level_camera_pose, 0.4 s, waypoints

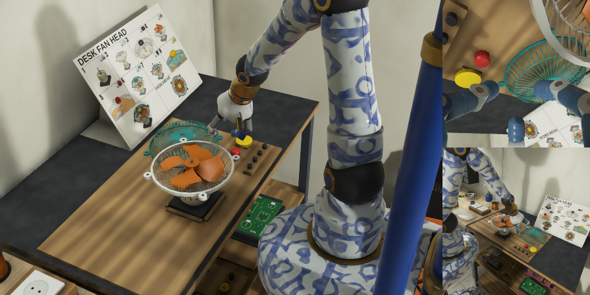R -23 821 1146, -27 88 38, -87 -39 29, 40, tips 0 -28 147, 24 14 147, -24 14 147. Base. Camera 960, -2 61 79, 100 4 0
R494705537473588538413461529040t500500500i500500500m500500500 B500500500

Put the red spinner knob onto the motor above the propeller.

R498716545492599511401493489040t500500501i500500501
